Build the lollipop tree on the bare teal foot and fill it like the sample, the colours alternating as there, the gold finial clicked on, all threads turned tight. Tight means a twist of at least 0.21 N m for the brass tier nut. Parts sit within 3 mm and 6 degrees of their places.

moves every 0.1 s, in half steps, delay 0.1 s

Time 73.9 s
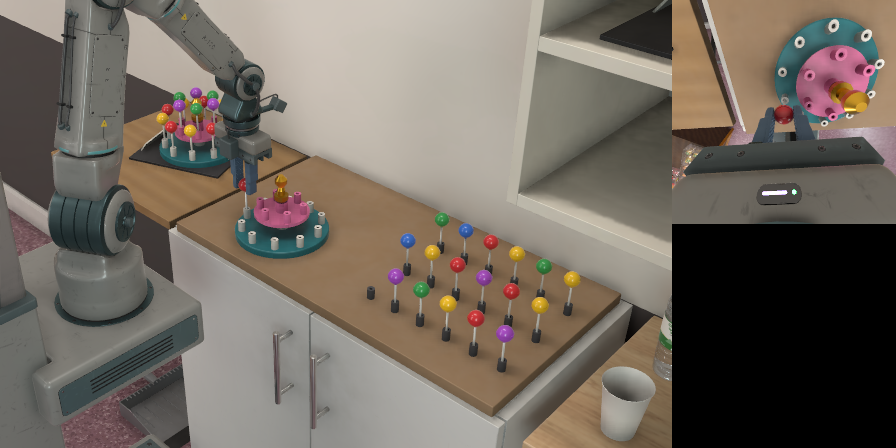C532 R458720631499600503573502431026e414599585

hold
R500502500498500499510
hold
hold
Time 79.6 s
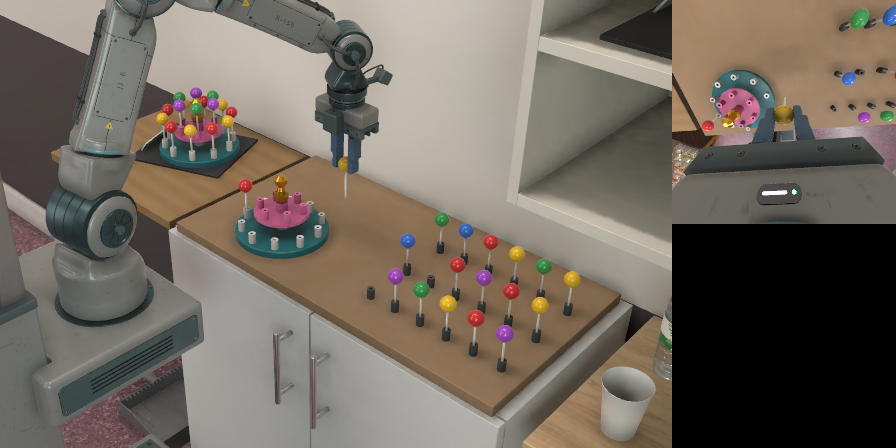C532 R502696613499600501573501431026e426602585

R410506572501500503500
R411506570
R410506572
R413510571
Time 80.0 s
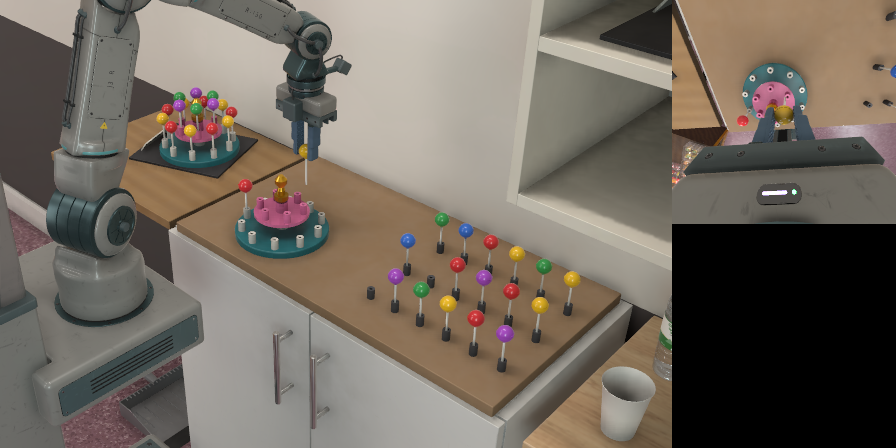C532 R486697625498600501573502431026e420600583

R413518569502500501500
R426532560
R446546544e490506528
R470550524501500503500
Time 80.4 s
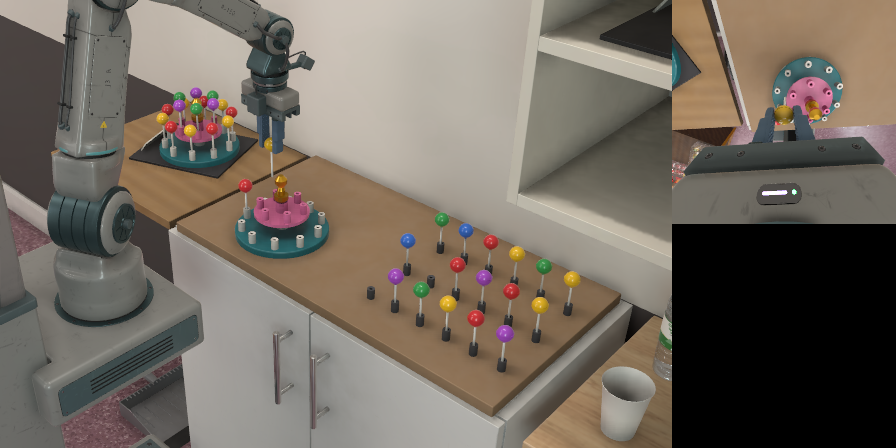C532 R469703639498600502573503431026e416600585

R487540510
R498526499
hold
hold
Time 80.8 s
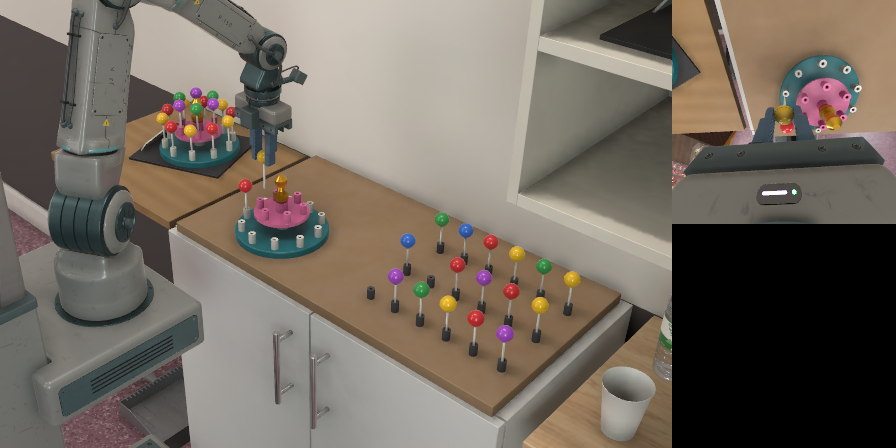C532 R467709640497600502573504431026e416601588

hold
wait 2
R498506499501500498500
R499514497
R497522497
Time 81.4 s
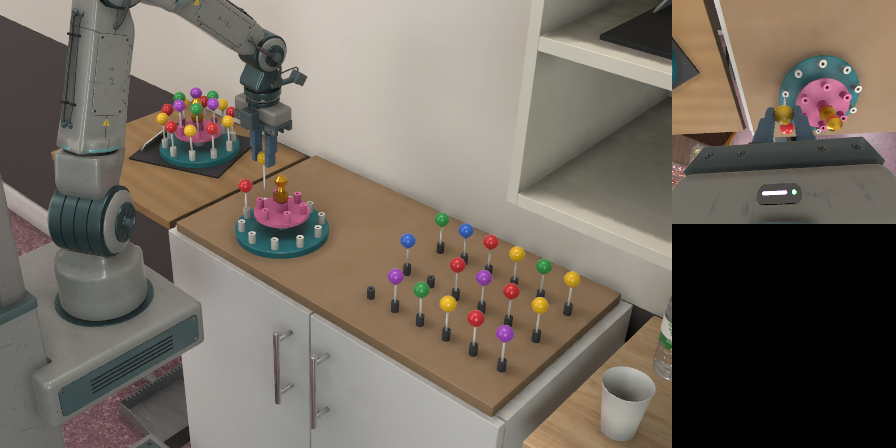C532 R467709640498600503573503431026e416601588

R499526497
R500526500
R500524500501500498500
R500524500
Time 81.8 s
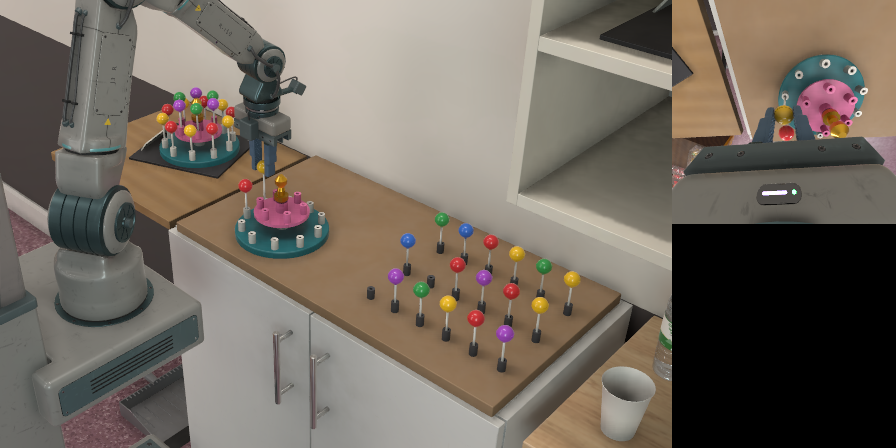C532 R467714640498600503573503431026e417602591

R500526500
R500524500
R500516500
R500508500
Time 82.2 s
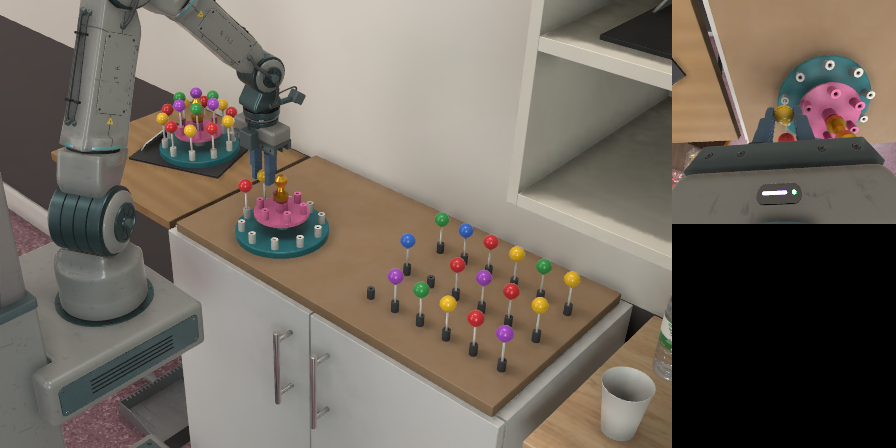C532 R467719640499600503573503431026e418603593

hold
hold
R500500500
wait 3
R500500500500500500518
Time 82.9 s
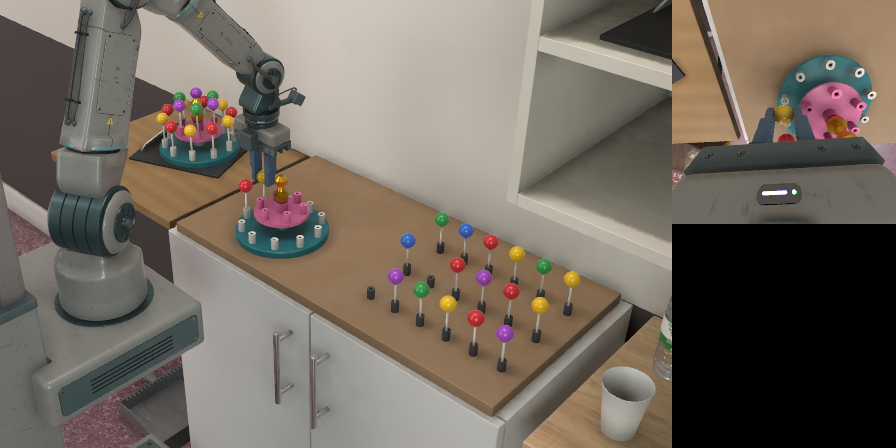C532 R467720640499600503573503431026e418603594

R500502500
hold
hold
R501492498
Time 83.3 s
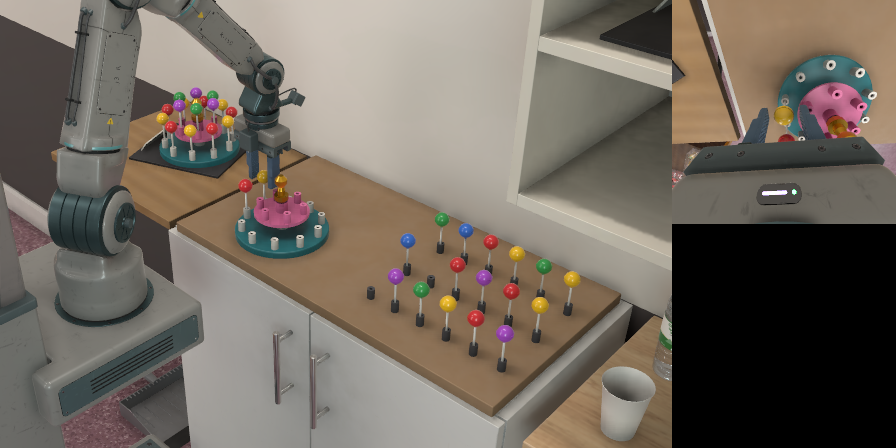C532 R467720640499600503573503431044e418603594

R501476498
R503452497
R510426491
R527418479
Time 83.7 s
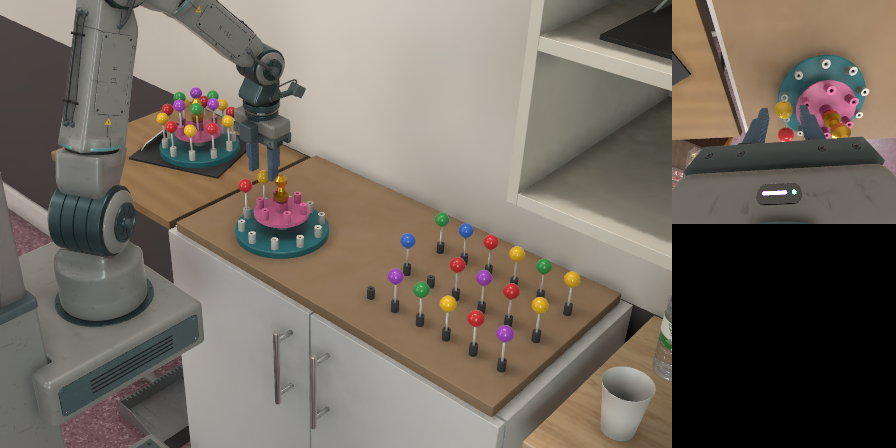C532 R467714639499600503573503431044e417602591

R551432459497500501500
R572458444
R585484434498500499500
R587502429
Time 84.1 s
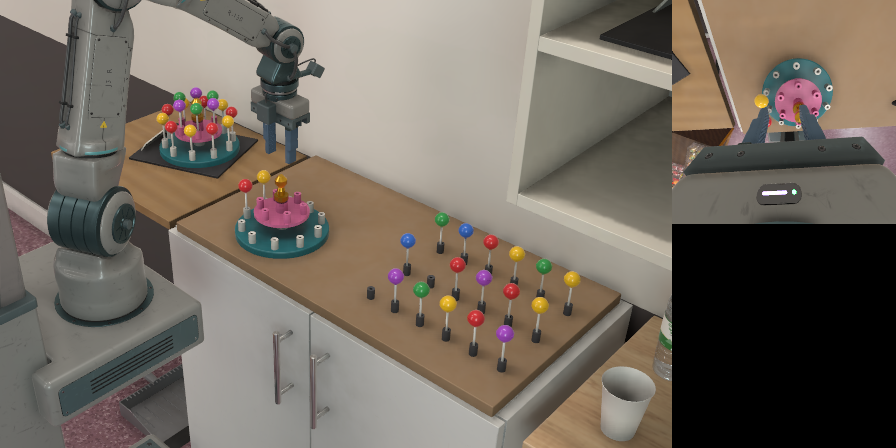C532 R478701631498600502573503431044e417600584

R591510426
R590512428
R590512428498500499500
R587512429
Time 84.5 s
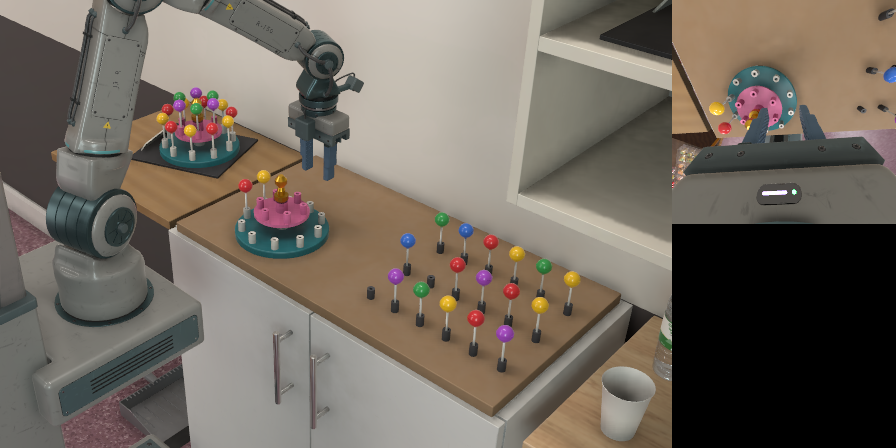C532 R496703616499600502573502431044e424601586

R590512428
R590512428e560526517
R590512428499500497500
R587512429
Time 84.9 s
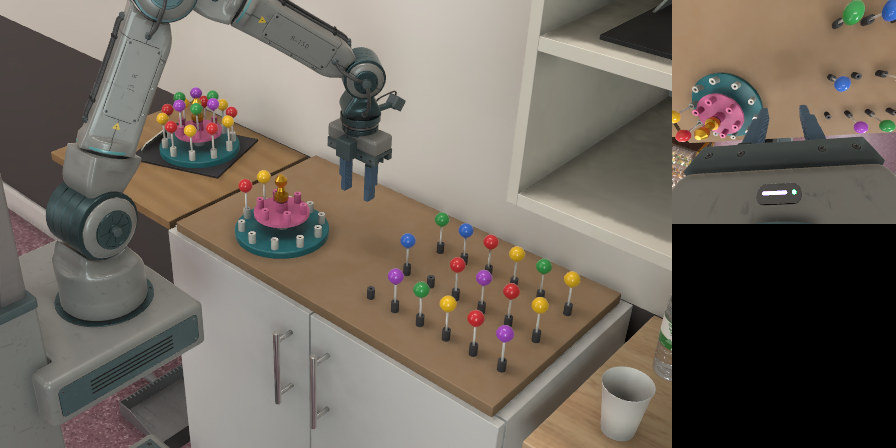C532 R514706602499600502573502431044e436606589

R587512429
R590512428498500499500
R589512430
R588514427
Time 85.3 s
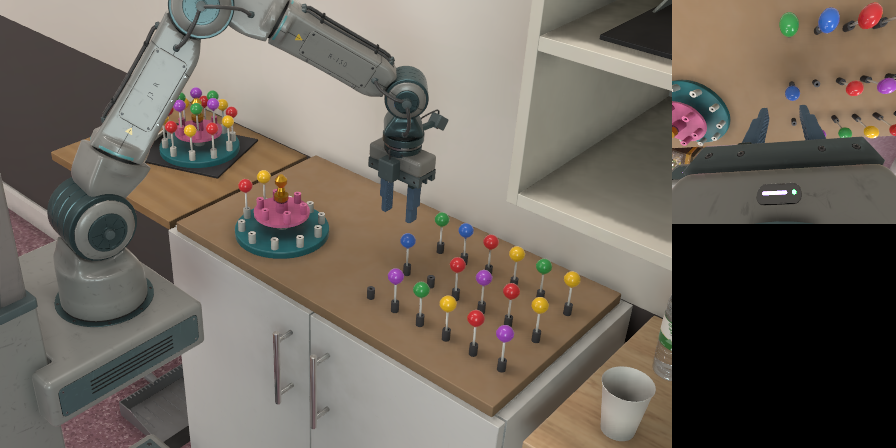C532 R532708587499600501573501431044e450613589

R588516427
R584522432
R572530444499500497500
R551538459
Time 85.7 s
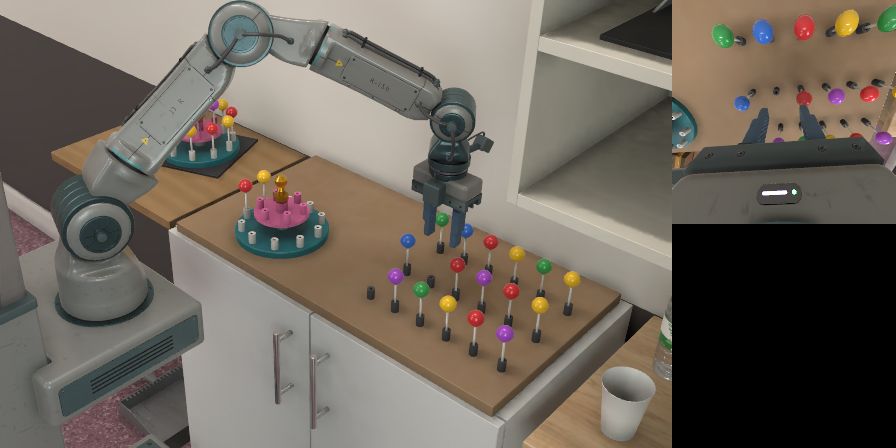C532 R551713572499600500573501431044e469625584

R527544479e532532501
R509546493
R502538501
R500526500
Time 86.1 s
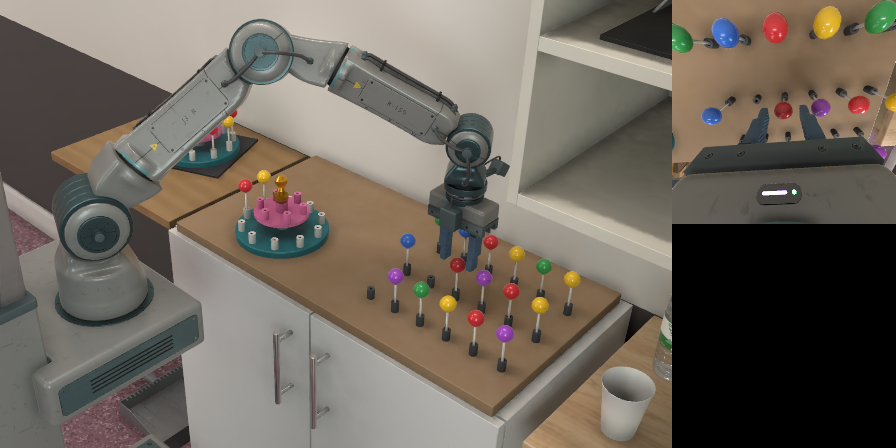C532 R554720569500600500573500431044e473630584

R498512499
hold
R500500500
hold
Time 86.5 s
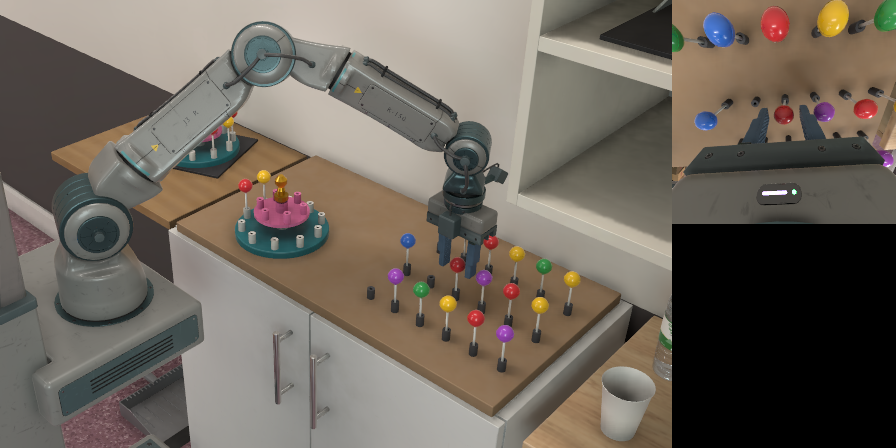C532 R554723569500600500573500431044e474631584

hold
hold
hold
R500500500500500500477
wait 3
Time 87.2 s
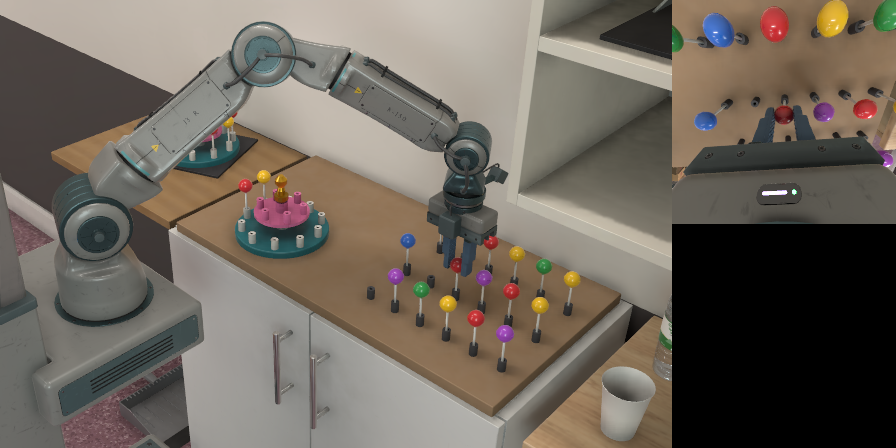C532 R554723569500600500573500431026e474631584

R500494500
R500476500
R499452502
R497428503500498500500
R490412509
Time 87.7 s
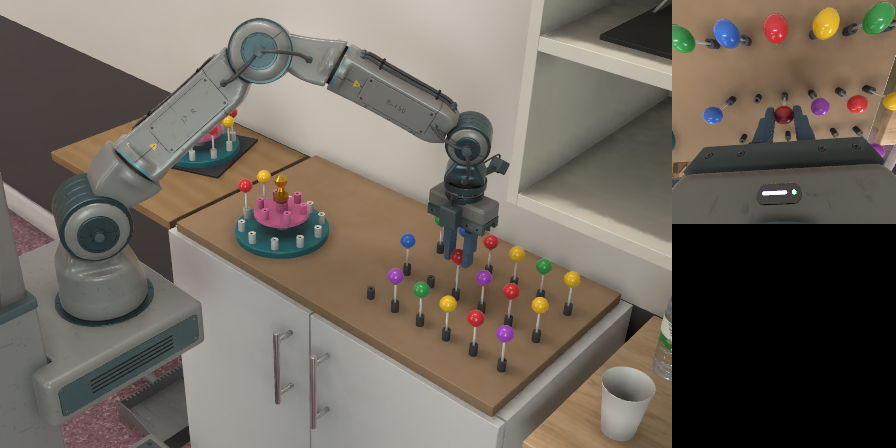C532 R554717569500600500573500431026e473629584

R474404524499496502500
R456412542501496503500
R436438562502494501505
R424466574502494501505
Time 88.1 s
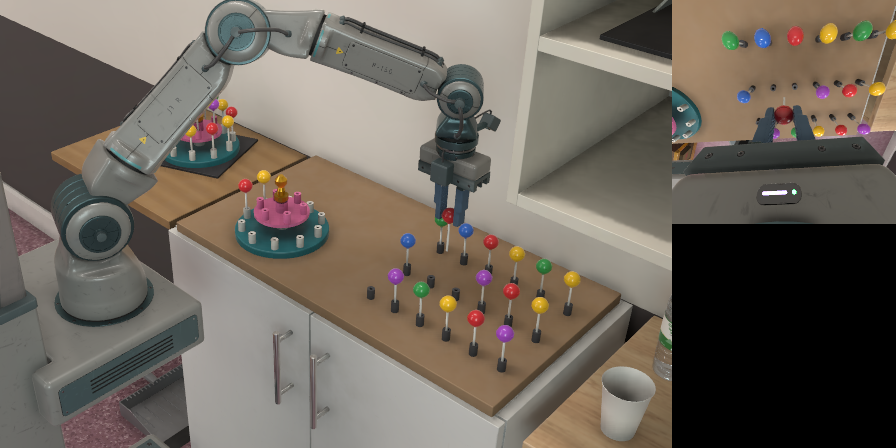C532 R548699575500600500575500433026e465621584

R419486583
R417498582499496502500e429464524
R417502582499494502500e432468521
R417502582e434470513
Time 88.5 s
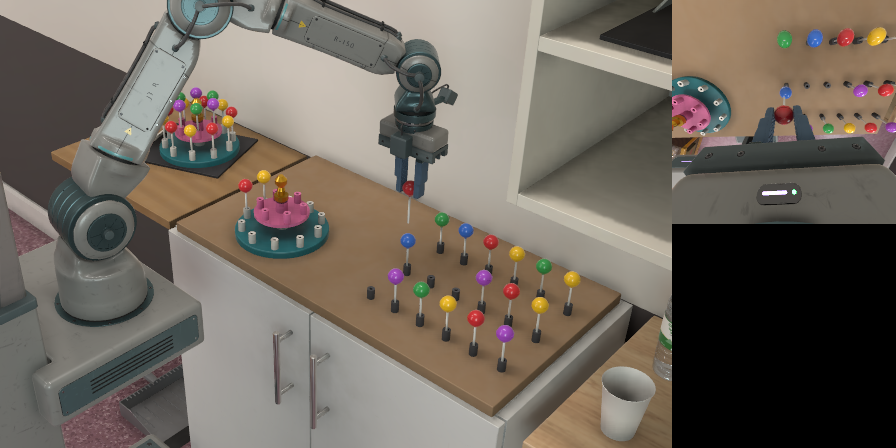C532 R532697591500600501577501436026e450612587

R417500582502496501500e437472505
R417502582502496501500
R415502581502494501500
R416502584501494503500
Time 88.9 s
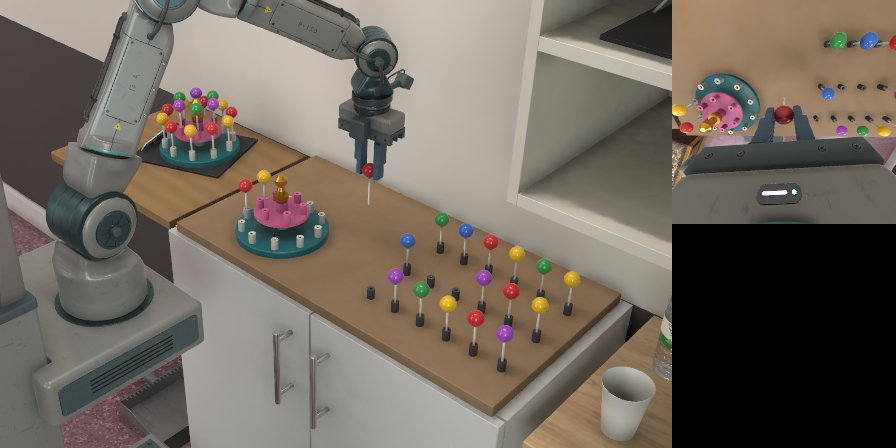C532 R515697608500600501579501439026e437606589

R417502582
R416502584501496503500
R415502581502494501500
R417504582502494501500
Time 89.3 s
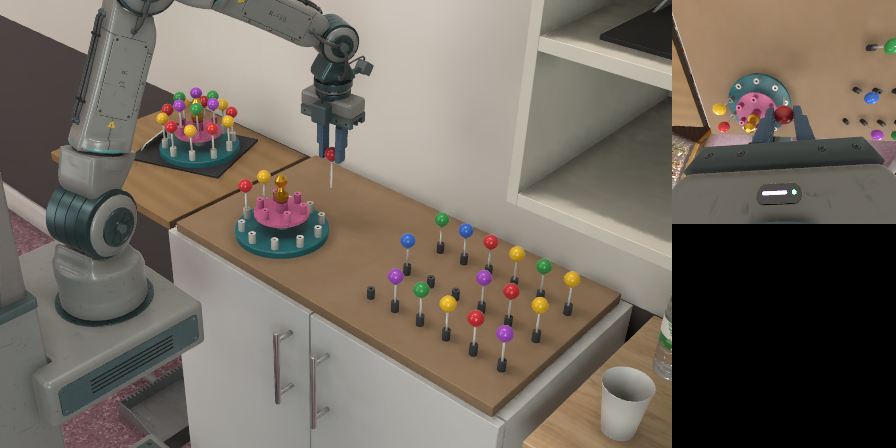C532 R498697624499600501581502441026e427603589

R419512581500496500500
R425524572499496502500
R444540554502496501500
R463548534502496501500
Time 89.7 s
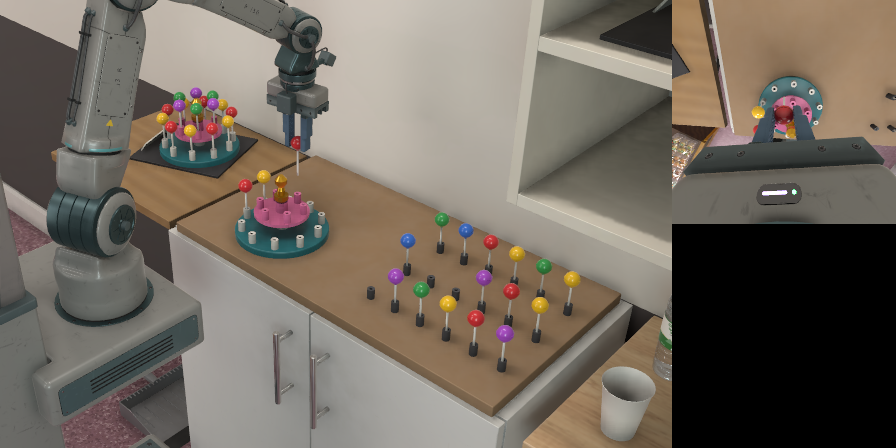C532 R482701639498600501583502444026e422602590

R485544515
R496530505
R500516500
hold
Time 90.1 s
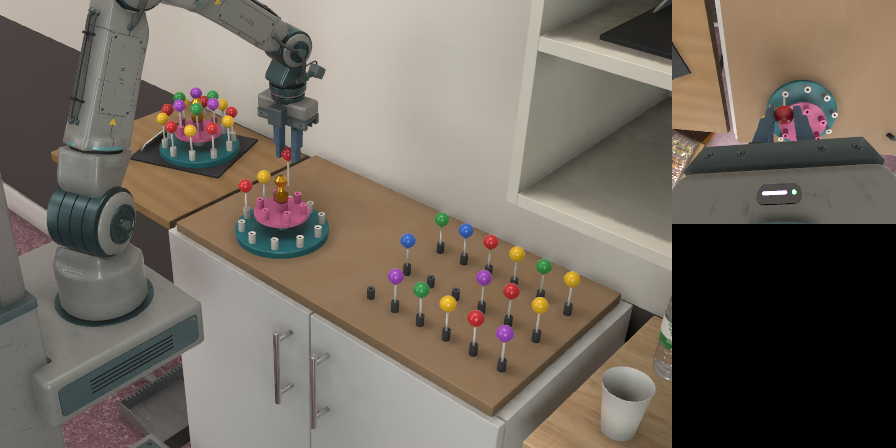C532 R479708642498600502584502445026e422604594

hold
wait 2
R499506497498500499500
R498514495499500497500
R497522497499500497500
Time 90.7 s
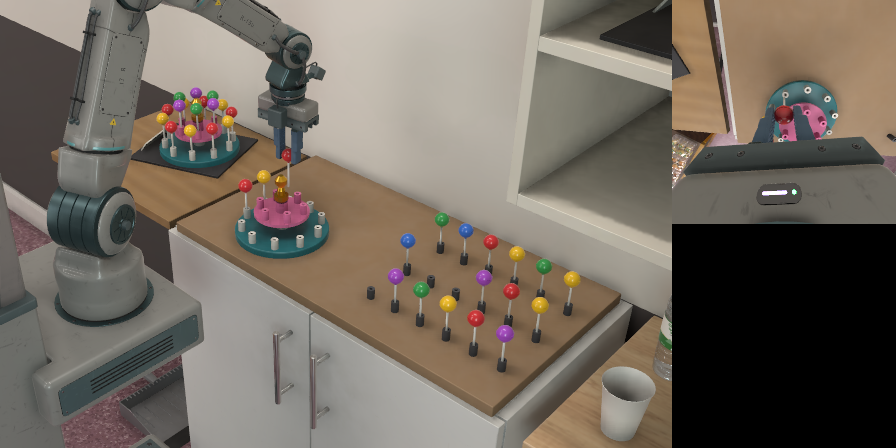C532 R479709642498600502584502445026e422604594

R499524497
R500524500
R500524500
R500526500
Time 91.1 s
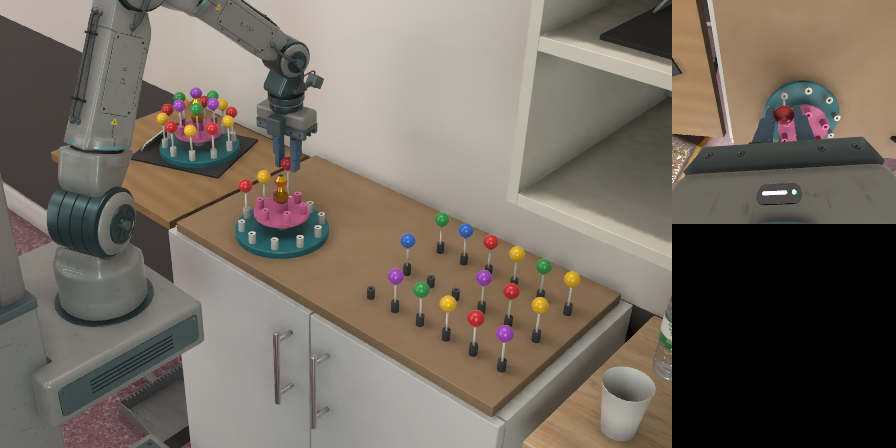C532 R479714642500600501584501445026e423605596

R501526498
R500522500
R500516500e498506514
Re497504512
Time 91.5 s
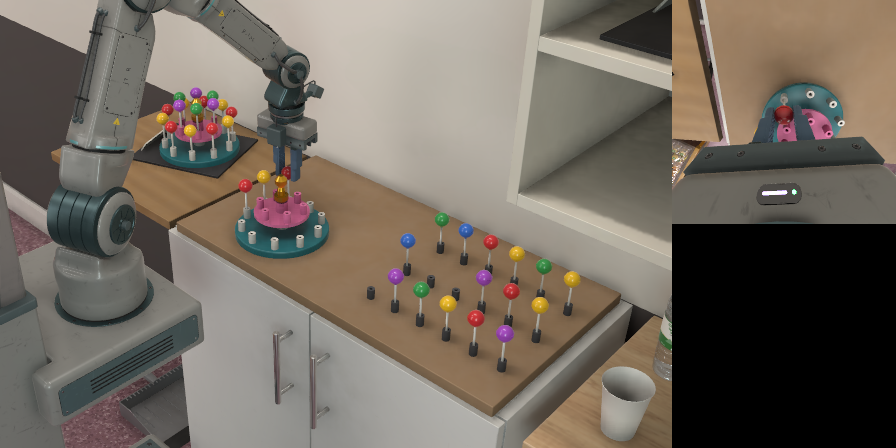C532 R479719642500600501584501445026e424606598

R500504500
hold
hold
R500500500
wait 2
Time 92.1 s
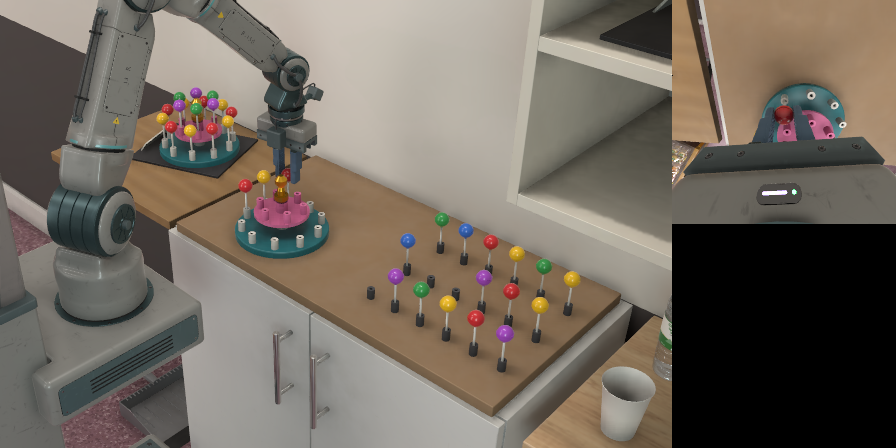C532 R479719642500600501584501445026e424606600

hold
R500500500500500500510
hold
R500502500
hold
R500492500
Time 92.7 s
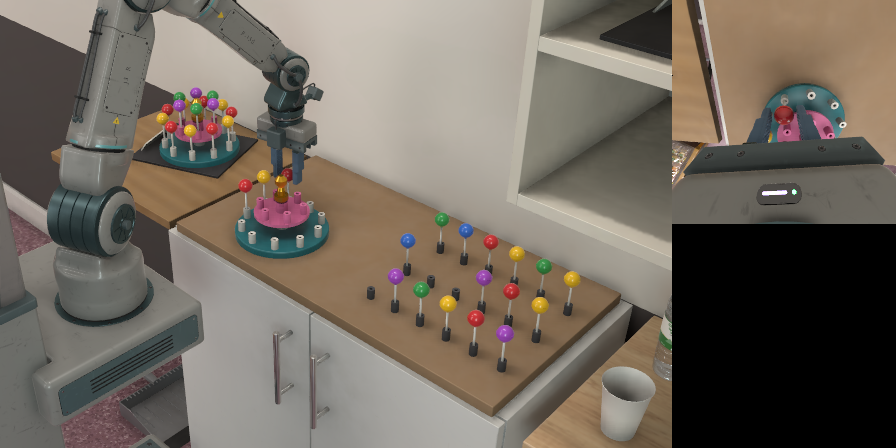C532 R479720642500600501584501445036e424606600

R501472498
R504448495
R511424485500502500500
R523416466500504500500
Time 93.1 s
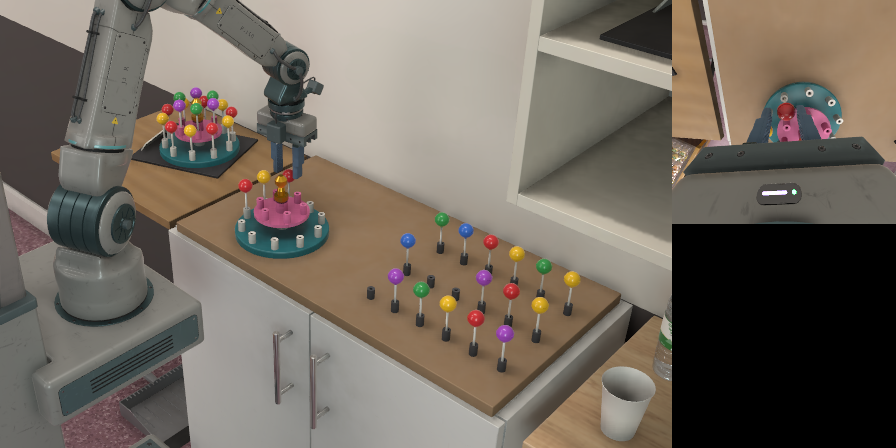C532 R479715641500600501584501445036e422605597

R542434438498504499500
R556462415498504499500
R565490404499504502500
R567504400500506500500
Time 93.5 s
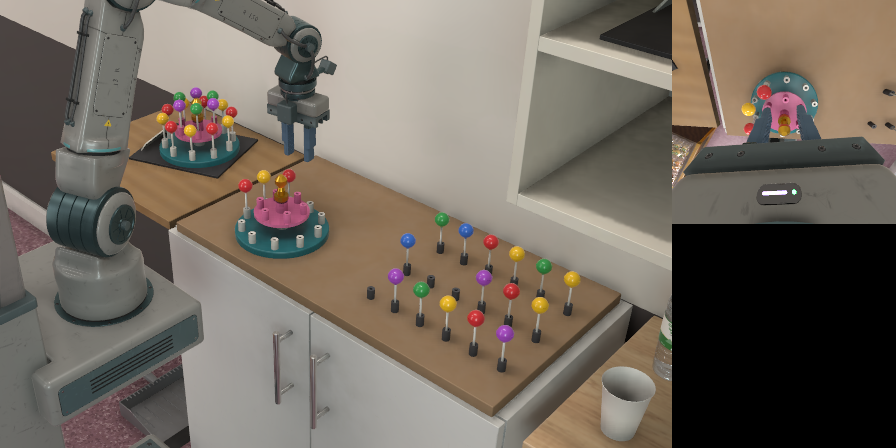C532 R487702631500600501582500443036e421601588

R570512399
R568512399498504499500
R568512399498504499500
R568512399500506500500
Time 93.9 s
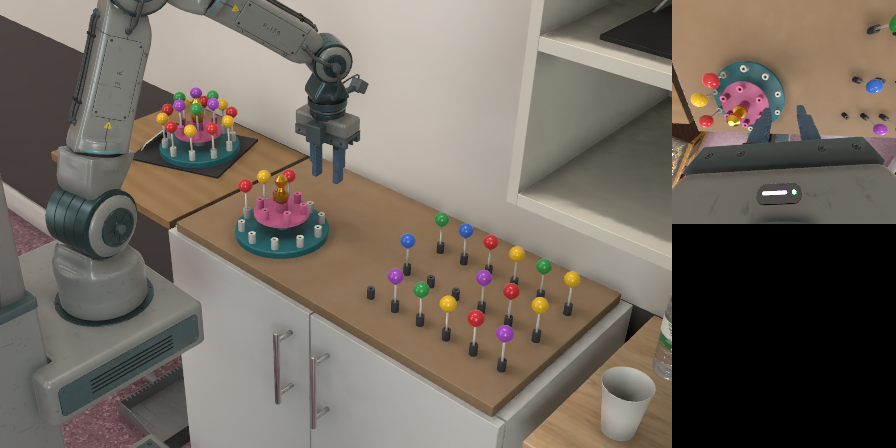C532 R500703611500600501580501440036e427602585

R569512401500506500500e547516503
R569512401e552520505
R569512401498504499500
R568512399498506499500
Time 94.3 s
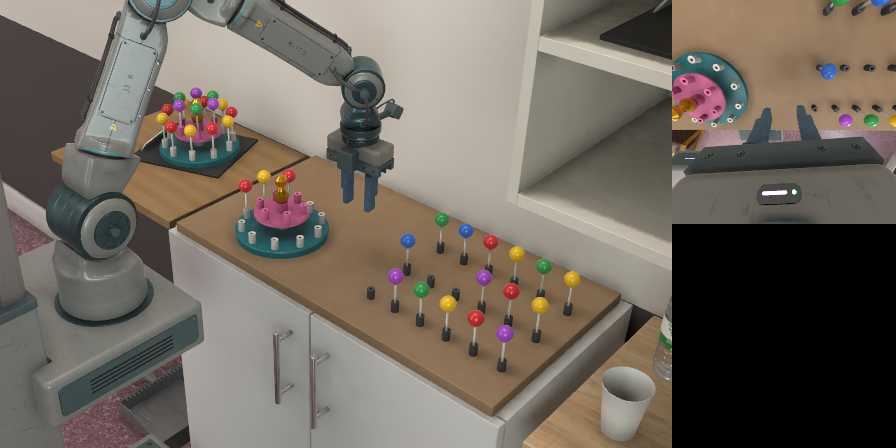C532 R515706588500600501578501438036e440606585

R568512399
R567512400500504500500
R567512400500504500500
R567512400499506497500
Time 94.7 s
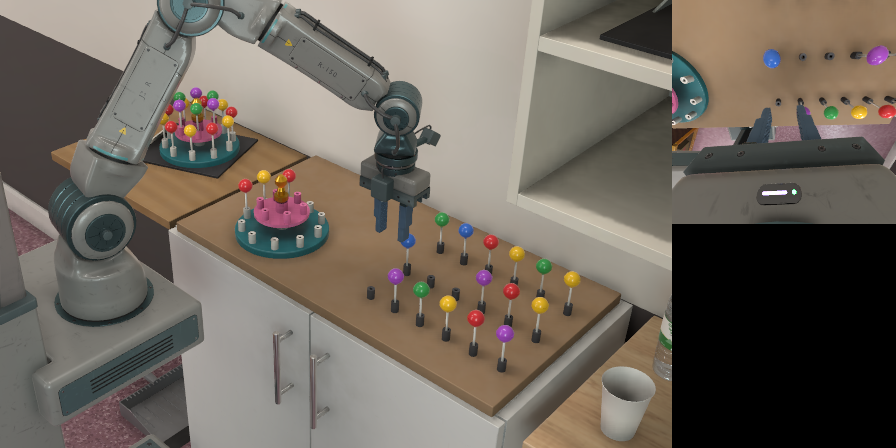C532 R527708570499600500576501435036e450610582

R567514400
R565518406500504500500
R556528415500504500500
R545538437500504500500
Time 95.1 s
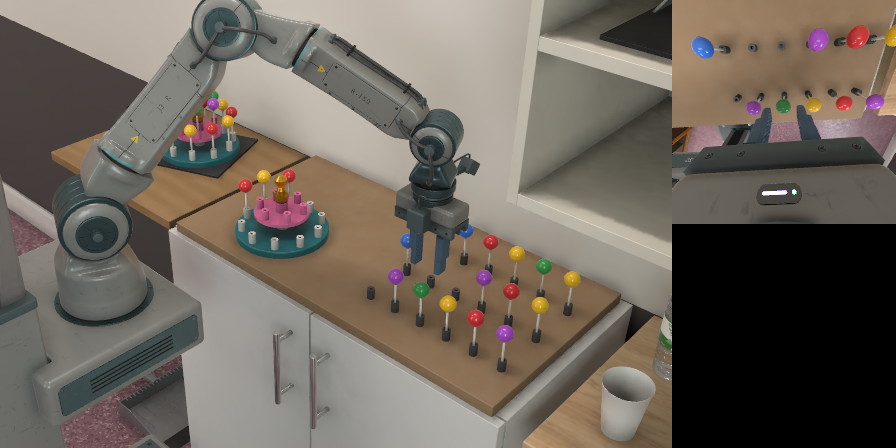C532 R541711551500600500574500433036e464618576

R524546465e537534490
R510548487
R501542498
R500528500
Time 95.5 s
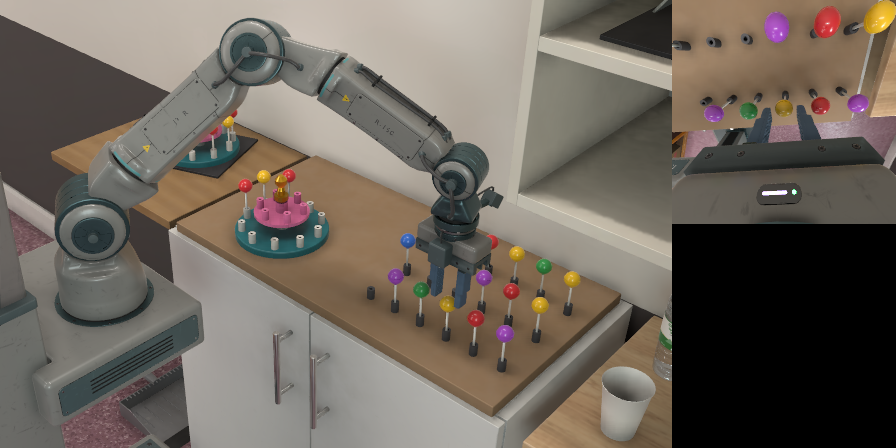C532 R547720542499600500573501432036e473626572

R498514499
hold
hold
hold
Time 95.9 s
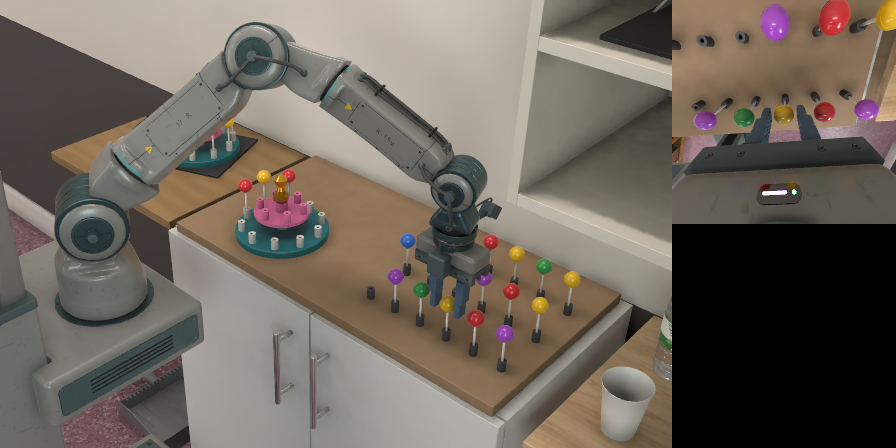C532 R547723542500600500573501432036e473627572

hold
R500500500500500500486
hold
hold
hold
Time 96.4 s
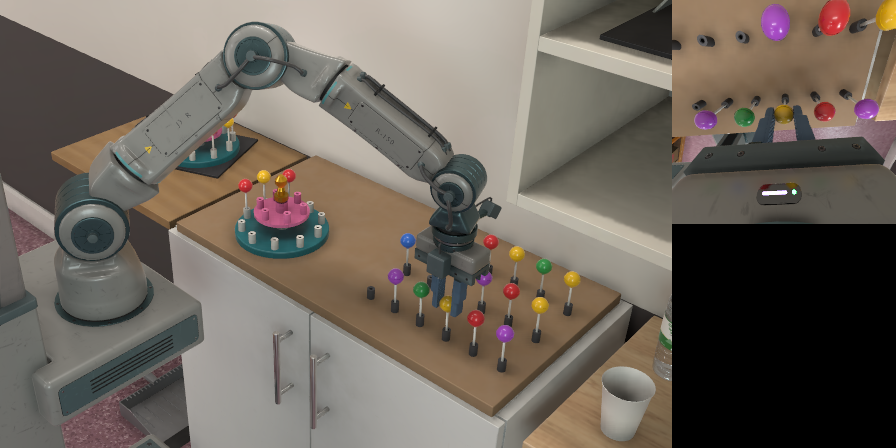C532 R547723542500600500573501432026e473627572

R500494500
R500476500500500500495
R500450500500502500500
R499422502500504500500
R496402509500506500500
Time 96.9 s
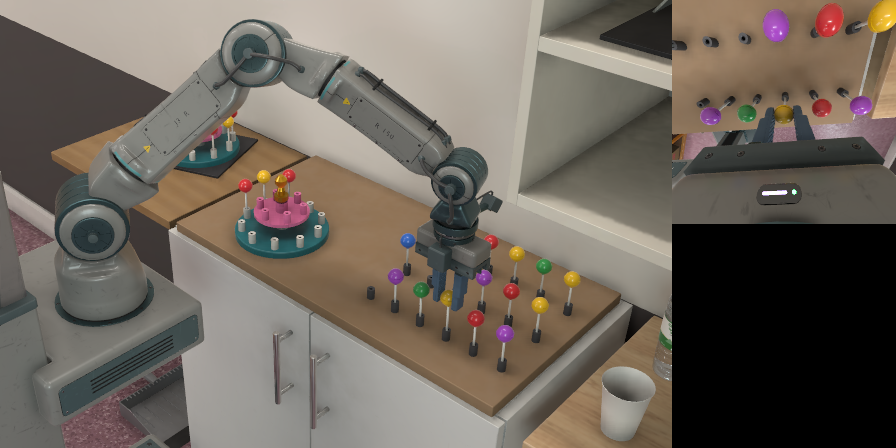C532 R547718542500600500573501431026e472625572

R484394526500508500500
R470406550500510500500
R454434576500510500500e437456536
R444466595502508501500e434460541
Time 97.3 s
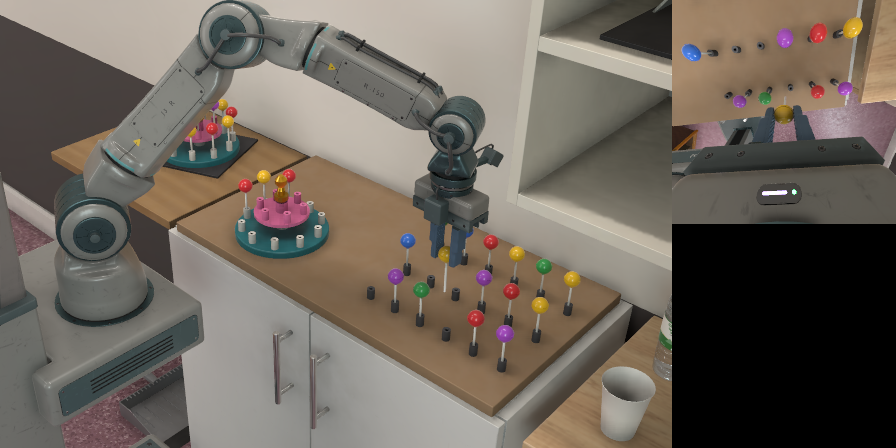C532 R544699547500600500569500427026e463618574

R440490605501508503500
R437502606501510503500
R437508606501510503500
R437510606502510501500
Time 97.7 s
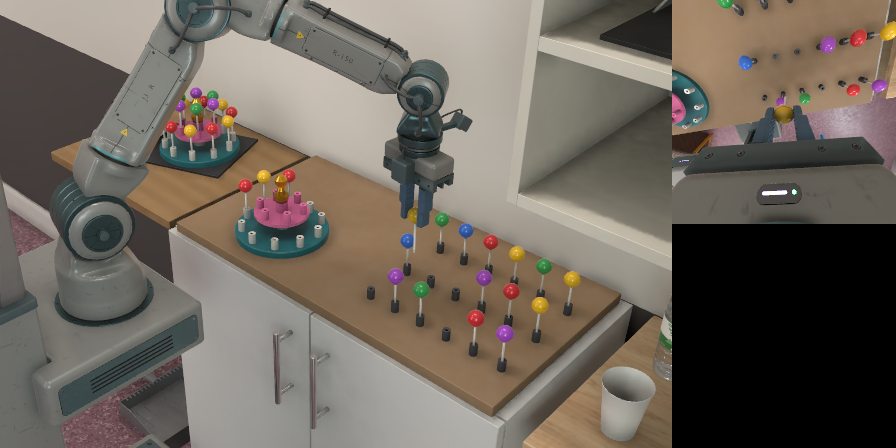C532 R532695566499600501564501423026e450610581

R437510606502510501500
R437508606502510501500
R437506606502508501500
R437508606502508501500
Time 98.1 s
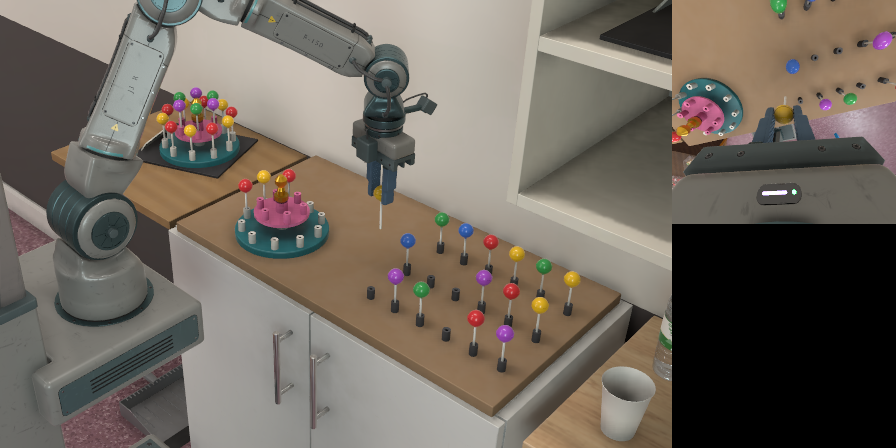C532 R519697588499600502559502419026e438605585

R439508606502510501500
R439508606501510503500
R437508606501510503500e466498524
R437510606502510501500
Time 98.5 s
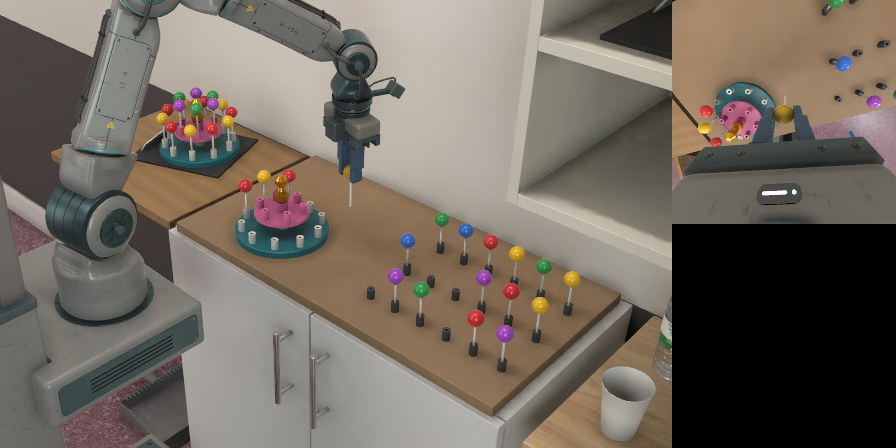C532 R507698609499600502553502415026e430603588

R437512606502510501500
R443518597502508501500
R454530581502508501500
R467538556
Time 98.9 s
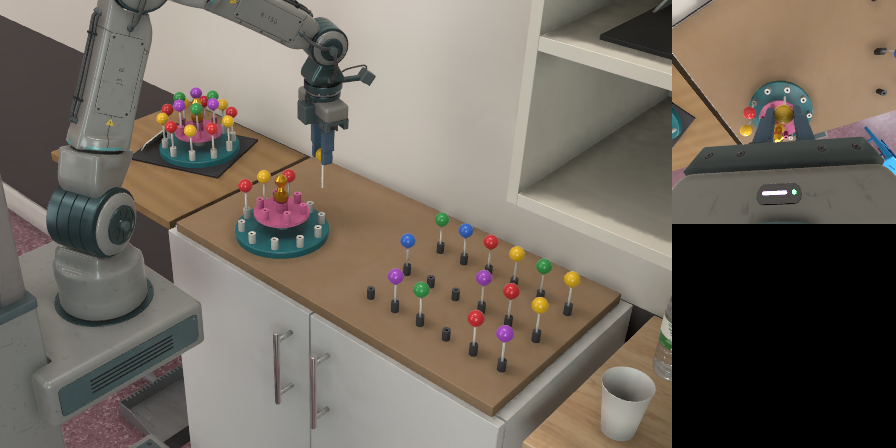C532 R495701630499600503547503412026e424604593

R484538528
R494528508
R500516500500502500500
hold
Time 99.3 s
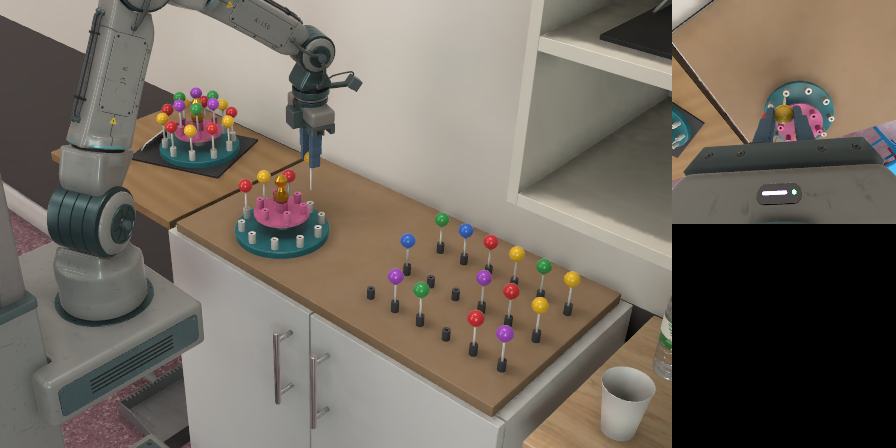C532 R490708637499600503545504411026e424606598

hold
hold
hold
R499506497
R497514497498500499500
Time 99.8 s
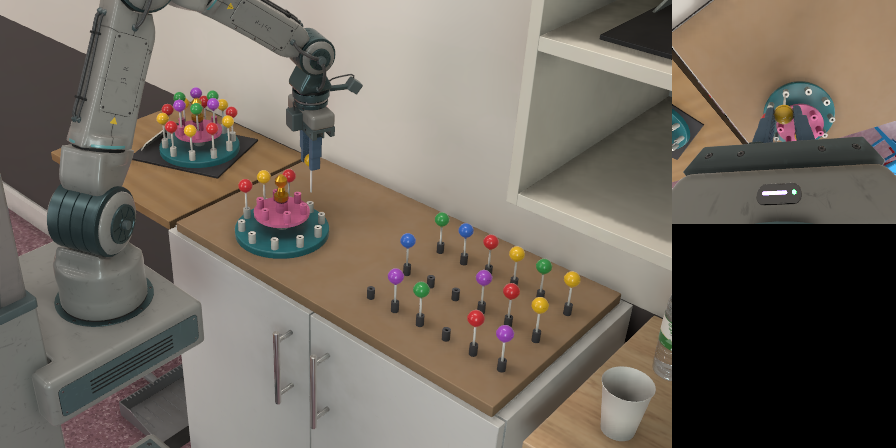C532 R490709637499600503545503411026e425606598

R497522497
R499526497499500497500
R501526498
R501524498
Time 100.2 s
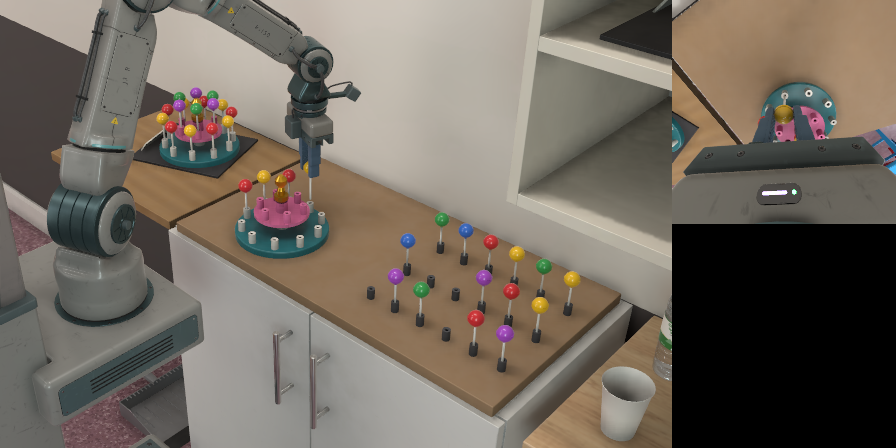C532 R490713636500600502545502411026e425607599

R500524500
R500526500
R500522500
R500518500
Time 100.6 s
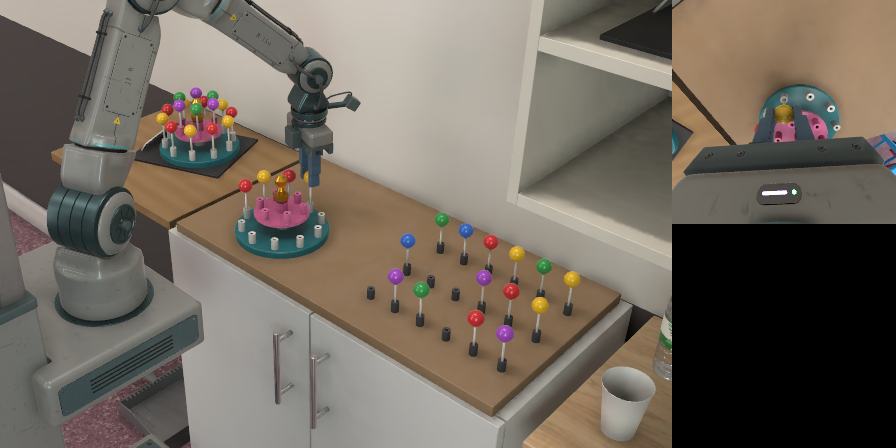C532 R490718636500600502545502411026e427608601

hold
hold
R498502499500500500511
hold
